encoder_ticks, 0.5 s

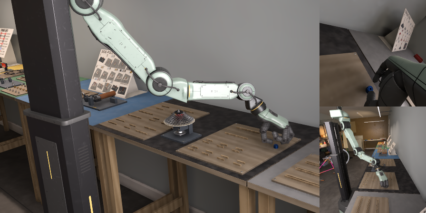R joints 46 30 54 -15 -50 26, 551 -512 15, 0 1 -100, 42 -91 -1, 15, tips 22 33 129, 23 80 131, 8 53 90, -13 48 79. Torso joints 791. Base. Camera -893 -1220 691, 70 65 -29, 66 -75 -8
2567,2394,2663,1877,1476,2340,15,22,33,129,23,80,131,8,53,90,-13,48,79,791,0,0,2048

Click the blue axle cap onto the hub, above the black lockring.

2564,2400,2618,1856,1513,2372,15,22,32,129,23,80,130,8,53,90,-13,48,79,791,0,0,2048
